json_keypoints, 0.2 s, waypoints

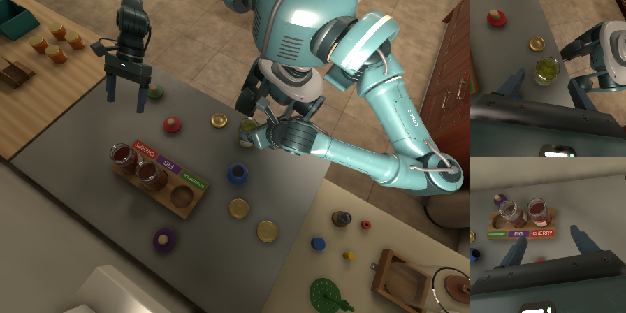R 553 -164 1055, 63 29 -72, 43 -90 1, 86. L 306 136 1020, -17 -61 -77, -97 25 1, 86. Base. Camera 594 319 1571, -29 -26 -92, -73 68 4
{"right": {"points": [477.1, -198.8, 1141.2, 529.6, -116.2, 1053.8, 575.4, -212.0, 1055.3]}, "left": {"points": [326.2, 209.9, 1112.5, 254.9, 149.8, 1020.3, 357.0, 123.0, 1019.3]}, "base": [0.0, 0.0, 0.000]}

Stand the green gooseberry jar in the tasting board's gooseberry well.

{"left": {"points": [325.8, 207.9, 1108.5, 254.5, 147.8, 1016.3, 356.7, 121.0, 1015.3]}}
